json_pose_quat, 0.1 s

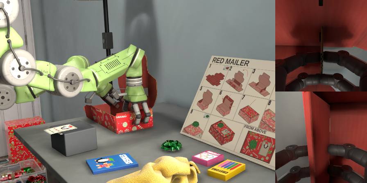R 572 -64 780, 1 1 -100, 4 100 1, 18, tips 18 -17 128, 18 17 129, -18 17 129, -18 -17 128. L 616 151 813, 68 -3 -73, 4 100 0, 0, tips 21 8 130, 18 -6 132, -18 -6 129, -18 4 129. Base. Camera -95 -1250 1169, 49 85 -19, 86 -50 -5
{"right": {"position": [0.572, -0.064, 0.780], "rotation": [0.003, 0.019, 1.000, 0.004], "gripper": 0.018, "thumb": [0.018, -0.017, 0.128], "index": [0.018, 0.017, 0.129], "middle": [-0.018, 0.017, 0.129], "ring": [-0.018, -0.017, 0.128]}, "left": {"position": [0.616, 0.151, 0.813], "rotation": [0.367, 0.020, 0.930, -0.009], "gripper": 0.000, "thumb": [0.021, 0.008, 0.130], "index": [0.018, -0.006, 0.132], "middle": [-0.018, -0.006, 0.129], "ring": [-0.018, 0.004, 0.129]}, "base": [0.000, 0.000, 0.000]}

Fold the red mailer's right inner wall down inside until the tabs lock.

{"right": {"position": [0.572, -0.063, 0.780], "rotation": [0.003, 0.019, 1.000, 0.003], "gripper": 0.003, "thumb": [0.018, -0.008, 0.124], "index": [0.018, 0.003, 0.121], "middle": [-0.018, 0.003, 0.121], "ring": [-0.018, -0.002, 0.120]}, "left": {"position": [0.615, 0.152, 0.803], "rotation": [0.358, 0.020, 0.933, -0.006], "thumb": [0.018, -0.013, 0.112], "index": [0.017, 0.024, 0.102], "middle": [-0.018, 0.023, 0.105], "ring": [-0.018, -0.024, 0.105]}}
